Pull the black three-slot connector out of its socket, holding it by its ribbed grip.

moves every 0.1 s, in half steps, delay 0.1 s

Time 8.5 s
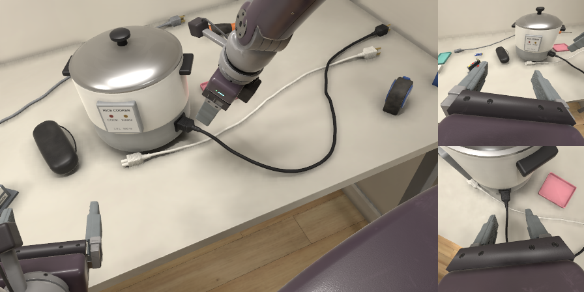C548 R487623379461587529547492588056e541521326 L437607314472529592595522522094e427528273

R464530521504506530500e503562505
R475522517505508525500
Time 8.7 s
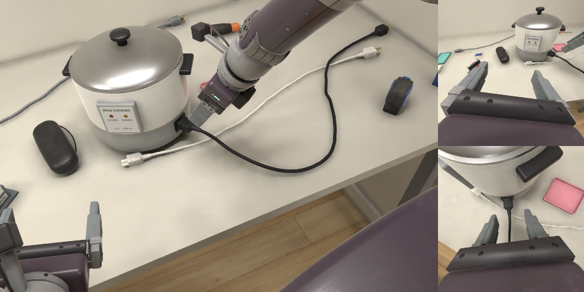C548 R482626381452583529549498587056e543530325 L437607314472529592595522522094e428528273

R488514511506508518500e503530501
R497506506e501514502
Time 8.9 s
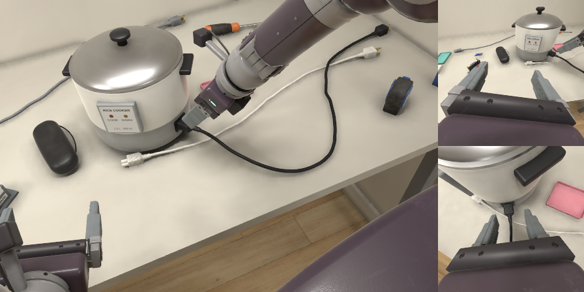C548 R480629383446578532551500586056e543535326 L436607314472529592595522522094e428528273

Re498506504
hold
